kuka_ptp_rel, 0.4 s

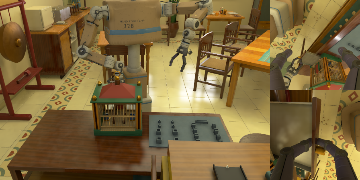R joints 22 30 -62 98 -43 -70 -56, 325 -199 33, 34 -6 -94, -89 31 -34, 2, tips 0 -9 145, 0 10 146. L joints 104 42 -123 111 -43 5 -9, 385 197 247, 9 -37 -93, 97 24 0, 104, tips 0 61 146, 0 -60 147. Torso joints 732. Base. Camera 1728 -497 854, -85 25 -47, 29 96 -1

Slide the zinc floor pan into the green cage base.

R: PTP_REL {A1 4.02, A2 -1.02, A3 3.62, A4 -8.24, A5 -1.76, A6 6.02, A7 -4.68}
R: GRIP(0.0)
L: PTP_REL {A1 -0.06, A2 0.01, A3 -0.02, A4 0.02, A5 0.04, A6 -0.08, A7 -0.02}
L: GRIP(104.5)
